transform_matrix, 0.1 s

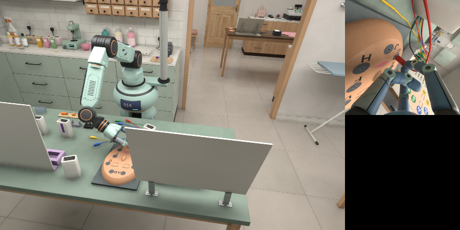R 578 162 72, 10 83 -54, 5 54 84, 18, tips 0 28 103, 7 9 145, -7 9 145. Base. Camera 1332 417 755, -84 -8 -54, -12 99 4
matrix: -0.993 0.053 0.103 0.578 0.115 0.542 0.833 0.162 -0.012 0.839 -0.544 0.072; gripper: 0.018; thumb: 0.000 0.028 0.103; index: 0.007 0.009 0.145; middle: -0.007 0.009 0.145
base: 0.000 0.000 0.000

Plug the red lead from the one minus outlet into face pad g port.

matrix: -0.993 0.059 0.100 0.579 0.116 0.548 0.828 0.164 -0.006 0.834 -0.551 0.062; gripper: 0.003; thumb: 0.000 0.028 0.102; index: -0.002 0.000 0.139; middle: 0.002 -0.001 0.139
